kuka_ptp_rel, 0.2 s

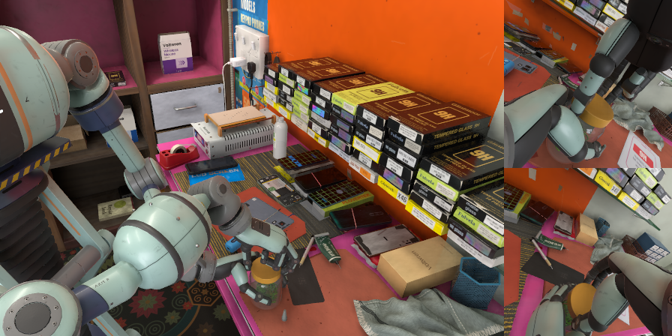R joints 64 2 -84 85 28 -77 68, 536 147 97, 1 0 -100, 95 30 1, 54, tips 16 9 125, 24 77 124, 6 79 124, -10 43 56. L joints 10 18 -48 101 -50 -74 155, 554 134 42, 87 -25 -41, -29 -96 -2, 45, tips 16 -20 123, 21 -79 125, 5 -80 125, -12 -86 122. Torso joints 418. Camera 687 -360 671, -29 79 -53, 94 34 0

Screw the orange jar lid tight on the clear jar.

R: PTP_REL {A1 -1.85, A2 -5.10, A3 1.69, A4 -4.34, A5 -4.93, A6 -11.08, A7 12.68}
R: GRIP(39.4)
L: GRIP(29.4)
